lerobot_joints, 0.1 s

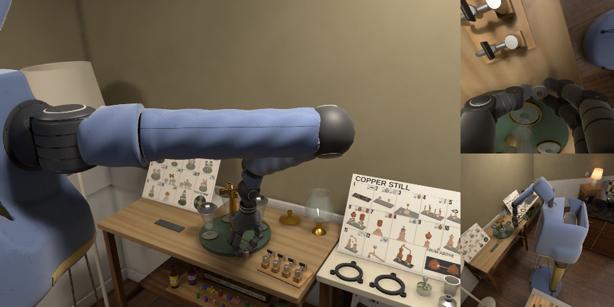R joints 88 68 -120 114 -52 -12 -9, 601 -433 57, 10 12 -99, -77 64 0, 16, tips 0 -19 176, 15 19 178, -15 19 178. Torso joints 904. Base. Camera -539 -864 891, 87 36 -35, 36 -93 -6
{"j1.pos": 88.0, "j2.pos": 68.3, "j3.pos": -119.8, "j4.pos": 114.3, "j5.pos": -51.7, "j6.pos": -12.3, "j7.pos": -9.4, "grip.pos": 10, "thumb_x.pos": 0.0, "thumb_y.pos": -19.2, "thumb_z.pos": 176.0, "index_x.pos": 15.2, "index_y.pos": 18.9, "index_z.pos": 177.8, "middle_x.pos": -15.2, "middle_y.pos": 19.4, "middle_z.pos": 178.4, "t1.pos": 904.3, "forward.pos": 0.0, "left.pos": 0.0, "turn_left.pos": 0.0}

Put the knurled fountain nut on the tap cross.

{"j1.pos": 92.4, "j2.pos": 70.8, "j3.pos": -118.3, "j4.pos": 116.7, "j5.pos": -57.1, "j6.pos": -9.8, "j7.pos": -8.2, "grip.pos": 1, "thumb_x.pos": 0.0, "thumb_y.pos": -5.2, "thumb_z.pos": 170.3, "index_x.pos": 15.2, "index_y.pos": 8.2, "index_z.pos": 173.9, "middle_x.pos": -15.2, "middle_y.pos": 7.1, "middle_z.pos": 173.9, "t1.pos": 907.5, "forward.pos": 0.0, "left.pos": 0.0, "turn_left.pos": 0.0}
